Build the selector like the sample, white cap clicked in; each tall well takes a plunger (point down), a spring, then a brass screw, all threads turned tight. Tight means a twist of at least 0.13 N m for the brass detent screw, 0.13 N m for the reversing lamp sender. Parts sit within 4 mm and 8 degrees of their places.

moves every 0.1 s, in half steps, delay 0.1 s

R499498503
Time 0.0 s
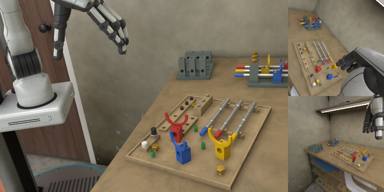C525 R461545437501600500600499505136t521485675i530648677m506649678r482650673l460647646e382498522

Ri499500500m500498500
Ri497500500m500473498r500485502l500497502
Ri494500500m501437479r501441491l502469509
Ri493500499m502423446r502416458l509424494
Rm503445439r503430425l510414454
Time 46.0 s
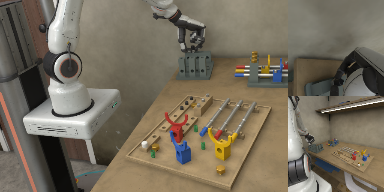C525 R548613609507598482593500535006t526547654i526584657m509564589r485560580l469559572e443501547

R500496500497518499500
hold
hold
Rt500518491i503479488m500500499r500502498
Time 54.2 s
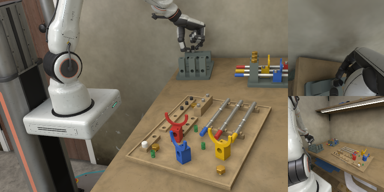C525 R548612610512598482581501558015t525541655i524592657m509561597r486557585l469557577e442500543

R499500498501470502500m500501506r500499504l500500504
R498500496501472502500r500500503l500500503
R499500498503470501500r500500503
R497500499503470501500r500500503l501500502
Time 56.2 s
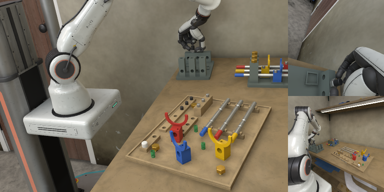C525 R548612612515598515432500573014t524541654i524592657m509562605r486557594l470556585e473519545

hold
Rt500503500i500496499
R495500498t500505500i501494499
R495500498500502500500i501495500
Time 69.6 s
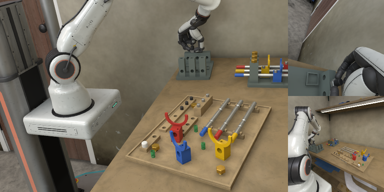C525 R547612612515598514433500574008t525545655i525586657m509562605r486557594l470555585e472518545

R497498499500538500500t500503498i500496498r500500499l501500499
R499498498499568498500t501515494i502489493m500500496r500501496l501501497
R498498496501582497500t503523490i504481489r500500496l501501496
R498496496501584497500t503523490i504479488m500500495r500500496l501501496
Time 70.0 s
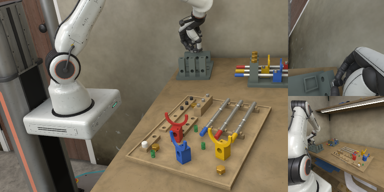C525 R548613612518598505470500595006t524546653i526584656m509562602r486557591l470556582e462509542

R497496497501578497500t503524489i505478487m500500495r500500496l501501496
R494498496500572496500i503477487r500500496
R494498496500562496500m500500496r500501496l500501497
R495498498500550496500t502523489m500500496r499501496l500501497
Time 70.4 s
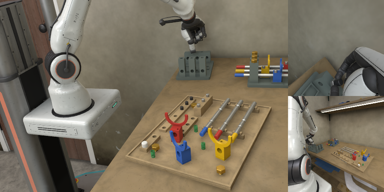C525 R548613611518598495525500597005t525547654i525584656m509562597r487557586l470557578e450502540

R497498497498542496500
R497498497498538496500m500500496r499501496l500501497
R497498499498536496500
R496498500499532498500m500501497r500501497l500501497
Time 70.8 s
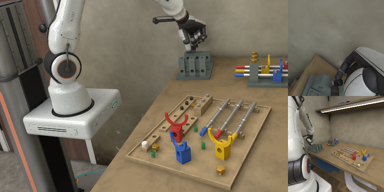C525 R548613610516598489553500585004t525547654i525584657m509562592r486558582l469559574e445500540

R497498499499530498500m500502498r500502498
R497498499497528499500
R497498499497528497500
R497498499497530497500i505477486m500500499r499502499
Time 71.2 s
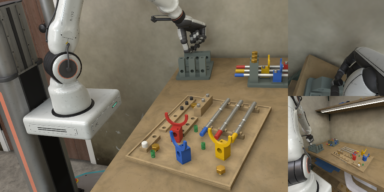C525 R548613610514598486570500571005t525547654i525584657m509564590r486560580l469559572e443499541

R497498499499532498500
R497498499499532498500
R497498499497538499500
R497498499497548499500
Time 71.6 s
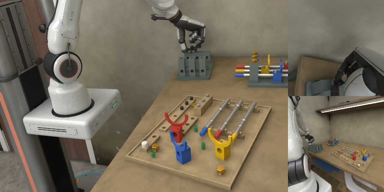C525 R547613609509598483586500550005t525547654i525584657m509564589r485561579l469559572e442500544

R497496499497554497500
R500496500497544497500
R500496500497522499500
hold
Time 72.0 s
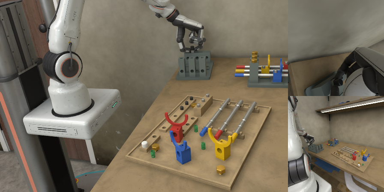C525 R547613609504598481597500522005t525547654i525584657m509564589r485561579l469559572e443502548

hold
hold
Rt502517492i504482490
R497496499498498501500t500506498i501493497
R498496501500494500500t500499500i499500500
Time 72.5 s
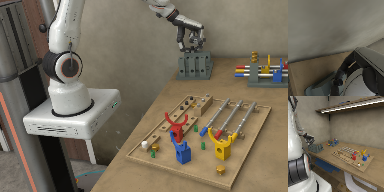C525 R547612609504598480597501524005t525547654i526584657m509564589r485561579l469559572e443502548

R498496501500490500500t500498500i499501500
R497496499500484500500t500498500i500502500
R497496499500476500500t500498500i500503500
R499498498500466500500t500495500i499507499m500499503r500499502l500499502
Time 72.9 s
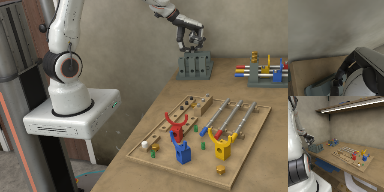C525 R547612610507598480594501535009t525545654i525587657m509564589r485561579l469559572e443501546

R499500498501460502500t500496500m500499508
R498500496503458501500t500498500m500497510r500497508l501497507
R499496498502462499500i500501500m500499510r500498505l501499504
R499496498503466501500m500500508r501496506l501498507
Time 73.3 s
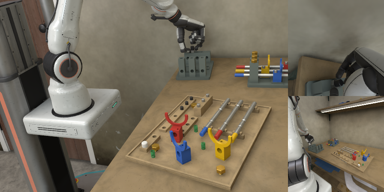C525 R547612610513598483579501562014t524541654i524593656m509561599r486558586l469557578e442499543

R499500498503470501500i500499500r501497505l501499506
R499500498503472501500m500501503
R498498496501472502500r500500503
R499498498501470502500l500500501
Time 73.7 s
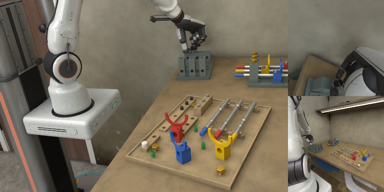C525 R548612610516598486562501578014t524541654i524592656m509562605r486555591l470556584e443499541

R499500498503470501500r499501502
R497500499503468501500
R497500499502464504500r500501502
R498498501502458504500r500501501
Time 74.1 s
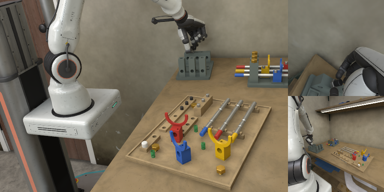C525 R548612610519598490541501591014t524541654i524592656m509562605r486556593l469556584e446500540

R500498500503458501500
R499500498503464501500
R497502499502472504500
R497502499502484504500
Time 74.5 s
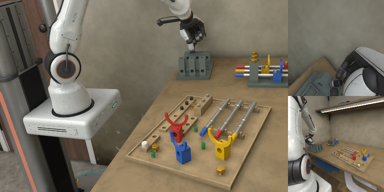C525 R548612611521598497514500599014t524541654i524592656m509562605r486557594l469556584e451502540

hold
hold
R497498499500492500500t500502500i500497500
R497498499500484500500t500505500i501495500
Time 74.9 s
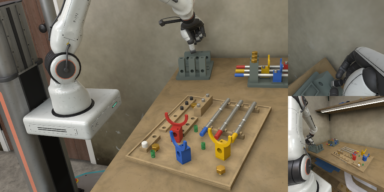C525 R548612611521598498509500600014t524542654i524591657m509562605r486557594l469556584e452503540

hold
R500498500i501495500
Rt500497500i500495500
R500498500500506500500i500495500
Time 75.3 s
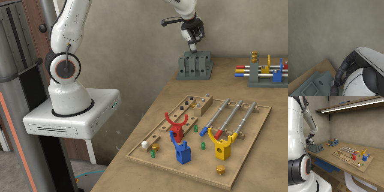C525 R548612611520598499504500600008t525544655i525586657m509562605r486557594l469556584e453504540

R499498498500526500500t500504498i500495497m500500499r500501499l501500499
R498498496500546500500t501515494i502488492m500500496r500501496l501501497
R497498497499552498500t502523490i504480487m500500495r500500496l501501496
R497496497499546498500t504523490i505479487m500500495r500500496l501501496
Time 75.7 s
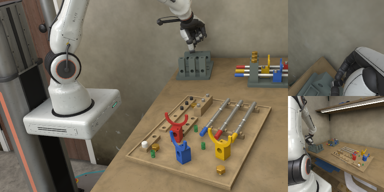C525 R548613611518598493533501595006t523546653i525584655m509562601r486557590l470556581e448501540

R497496497499540498500t504524490i505478488m500500496r500500496l501501497
R498496496498536496500m500500496r500501496l501501497
R497496499498532496500t505523489m500500496r500501496l500501497
R499498498499530498500i505477487m500500496r500501496l500501497
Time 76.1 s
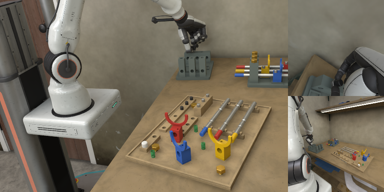C525 R548612610516598487560501580005t522547654i525584656m509562595r486558585l470558577e444500541

R499498498499530498500m500500496r500501496l500501497
R499498498499530498500m500500496r499501496l500501497
R498498496499530498500
R498498496499532498500t506523488m500501497r499502498l500501498
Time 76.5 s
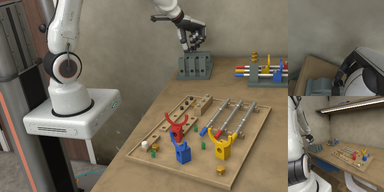C525 R548612610513598485574500568005t521547654i525584657m510562591r486559581l469559574e443499542

R498498496500536500500
R498498496500534500500
R498498496499528498500
R498498496497520499500
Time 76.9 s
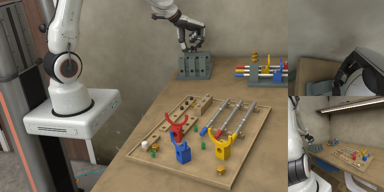C525 R548612610510598483587500549006t519546655i525584657m510563589r485560580l469560573e442500544

Rt510524487m500501500r500501499
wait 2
Rt507517492i503485492
Rt502504498i501496498
Rt500499500i500501500
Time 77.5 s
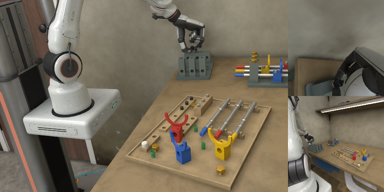C525 R548612610509598481589501546006t519546655i526584657m509564589r486561580l469560572e442500545

Rt500498500
Rt500497500i499502500
Rt500497500i499502500
Rt502494500i499508500m500499504r500499502l500499502
Rt503495500i499509500m500499508r501495505l501497507
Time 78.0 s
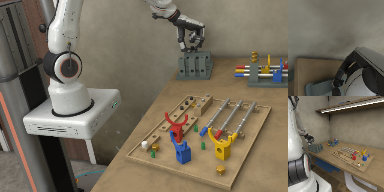C525 R547612610509598481589501545011t519543655i525587657m509564589r486561580l469560572e442500545

Rt504497500m499499508r500497508l500498505
Ri500501500m499500509r500499505l501498507
Rt502501500m500499508r500500503l501498505
Rm500499506r500500503
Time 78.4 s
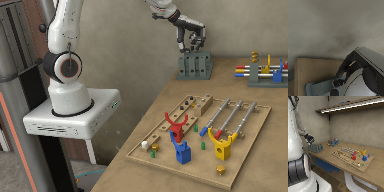C525 R547612610509598481589501545018t523539655i524594657m509563600r486557587l469557580e442500545

Rm500500503r500500503l500500503
Rt501500500m500500502r500500503l501500502
Rr500500503
Rr500500503l501500501
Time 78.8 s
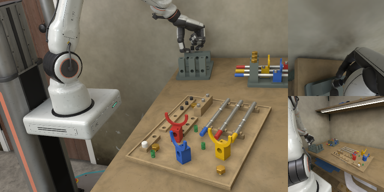C525 R547612610509598481589501545017t524540655i524594657m509562605r486557592l470555584e442500545

hold
hold
R499498498
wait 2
R500488500t500501500i500499500
R500478500t500501499i500498499
R499466498t501505498i501495498m500500497r500500498l500500497
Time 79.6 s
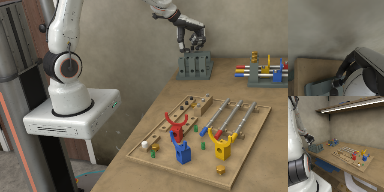C525 R548611610509598481589501545016t524540655i524593657m509562605r486557593l470556585e442500545

R497462493t500501499i500498499m499500500r500500501l500499500
R491466476502498499500t500504499i500496499m500500498r500500498l500500498
R483474453503496501500t500499501i500501501m500500502r500500502l500500501
R474484430503496501500t500501500i500498500m500500501r499500500
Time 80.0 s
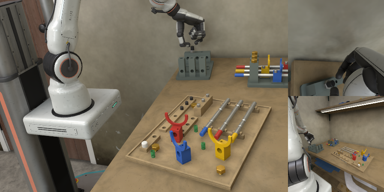C525 R547604606510598482589500546011t525544653i525590655m509562603r486557592l470555583e437497539

R468492416501494502500t500498501i500501501m500500502r500500502
R466498408502492504500
R465500400503494503500
R463502396503494503500
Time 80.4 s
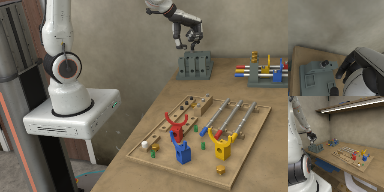C525 R540602588510598484586499551013t524542654i525591656m509561605r486557594l469555584e425493528

R462502399502494504500
R464502402502494504500
R465502401500492504500
R466504403501492506500
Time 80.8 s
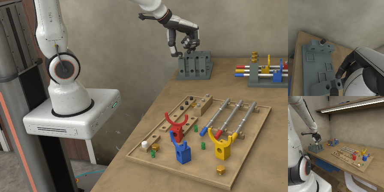C525 R532603566510599488583498555013t524542654i525591656m509561605r486557594l469555584e412492522

R466504403503494505500
R464504402502494504500
R462506399500494504500
R464506398501494506500
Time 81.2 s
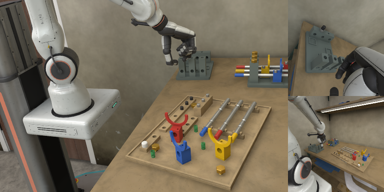C525 R525604545509599490580498560013t524542654i525591656m509561605r486557594l469555584e403493522

R466506397501492506500
R464506398501492506500
R465506400501492506500
R465506400501492506500
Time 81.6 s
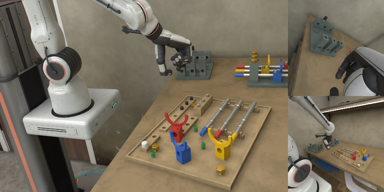C525 R517605523508599493576498565013t524542654i525591656m509561605r486557594l469555584e402493526

R465506400501494506500
R464506398501494506500
R464506398501492506500
R464506398502492508500
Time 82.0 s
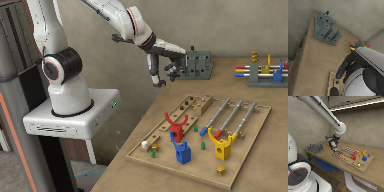C525 R509606501508600495573498569013t524542654i525591656m509561605r486557594l469555584e409492525

R465506400500492509500
R466506397499492507500
R464506398501494506500
R464506398502494508500
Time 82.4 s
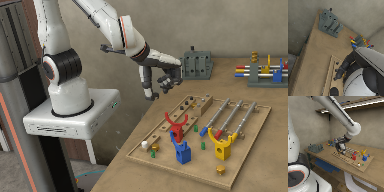C525 R502607478506600497568498573013t524542654i525591656m509561605r486557594l469555584e418492516

R465506400502492508500
R465506401501492506500
R465506400501492506500
R468512407501494506500
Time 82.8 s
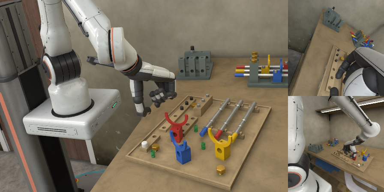C525 R494608456504600499564498576013t524542654i525591656m509561605r486557594l469555584e426495502

R473518422499494507500
R479528439499494507500
R484536457
R491538476499498503500
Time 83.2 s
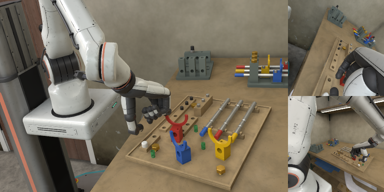C525 R488613441501600500561499579013t524542654i525591656m509561605r486557594l469555584e430500490

R495532489
R499518498
hold
hold
